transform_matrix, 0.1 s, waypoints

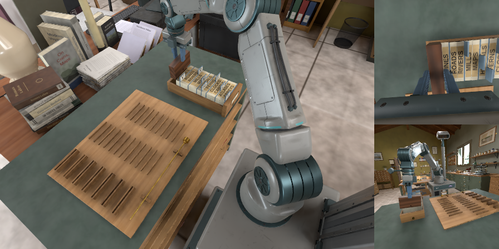R 585 -367 161, 0 -8 -100, -100 4 0, 30. Base. Camera 156 260 697, 32 -50 -81, -86 -52 -2
matrix: -0.036 -0.999 -0.002 0.585 -0.996 0.036 -0.085 -0.367 0.085 -0.001 -0.996 0.161; gripper: 0.030
base: 0.000 0.000 0.000

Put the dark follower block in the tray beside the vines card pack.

matrix: -0.034 -0.999 -0.002 0.585 -0.996 0.034 -0.082 -0.365 0.082 -0.001 -0.997 0.150; gripper: 0.000
